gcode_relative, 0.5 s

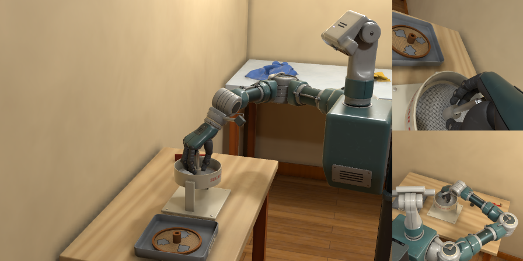R 494 73 114, 2 2 -100, 57 82 3, 22, tips 15 28 124, 24 65 125, 6 66 125, -10 43 56, -22 42 51. Base. Camera -152 1510 826, 39 -85 -35, -91 -41 0

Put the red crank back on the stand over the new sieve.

G91 G1 X-0.3 Y-0.9 Z28.7 A0.0 B0.0 C0.0 S31.0
M100 (thumb) -0.1 -1.3 0.0
M100 (ring) 0.1 -0.9 6.2
M100 (little) 0.5 -2.7 6.4
